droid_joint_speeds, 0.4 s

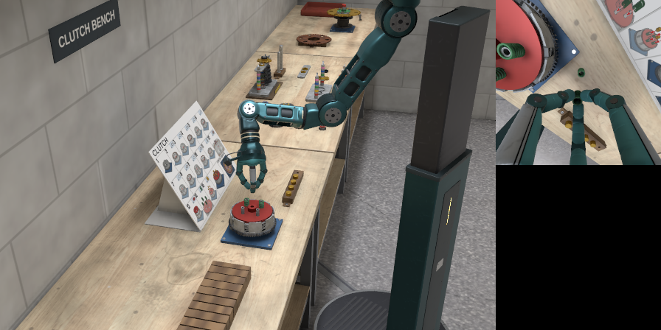R joints -44 26 73 41 -98 94, 343 355 939, -1 -1 -100, 72 -69 0, 12, tips 0 -15 152, 11 6 152, -13 7 152. Torso joints 826. Base. Camera -763 1592 1905, 59 -65 -47, -75 -67 -2

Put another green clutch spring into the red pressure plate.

[-0.46, 0.14, 0.16, -0.04, -0.09, 0.40, 1.00, 0.000, 0.000, 0.000, 0.000, 0.000, 0.000, 0.000, 0.000, 0.000, 0.000, 0.000, 0.000, 0.000]
